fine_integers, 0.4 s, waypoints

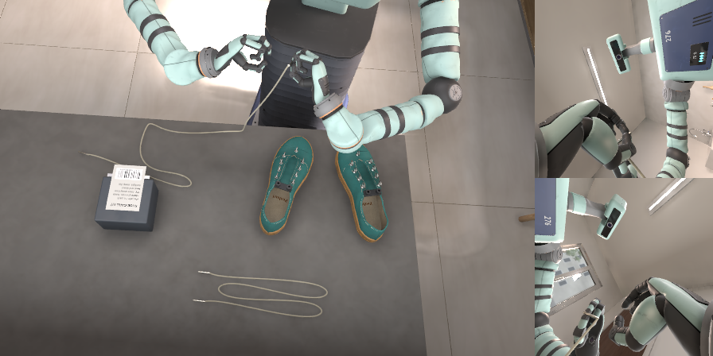R 449 -64 285, -4 98 -20, -26 18 95, 7, tips 15 25 91, 15 53 92, 5 37 62. L 419 -24 260, -32 -93 -19, 43 3 -90, 0, tips 15 -32 90, 16 -43 92, 5 -37 56. Base. Camera 1020 50 1014, -39 -5 -92, -28 96 6
44867,-6433,28463,-3413,23111,18938,705,1452,2506,9090,1501,5290,9182,507,3652,6218,41895,-2441,25993,8616,22209,-19672,0,1517,-3211,9034,1637,-4330,9211,512,-3733,5553,0,0,0

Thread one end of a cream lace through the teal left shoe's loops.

44375,-3663,28244,-7384,21515,19528,704,1447,2512,9097,1495,5302,9188,502,3655,6231,41418,-1855,26796,9593,20909,-20191,19,1517,-3411,8934,1637,-4131,9012,499,-3690,5614,1,19,-1
